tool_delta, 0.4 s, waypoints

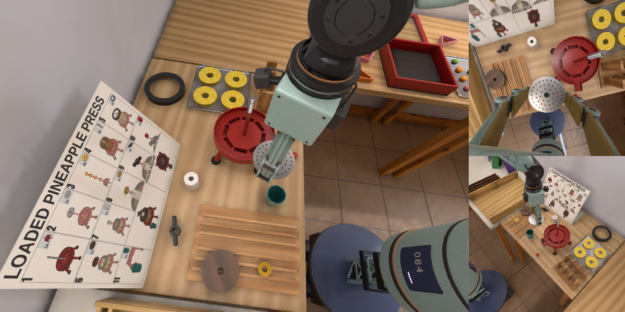R 131 453 230, 0 100 -2, 50 1 87, 98. Base. Camera 680, 7 89 44, 100 -8 0

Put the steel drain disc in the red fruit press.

R599583427499501500491 B500500500
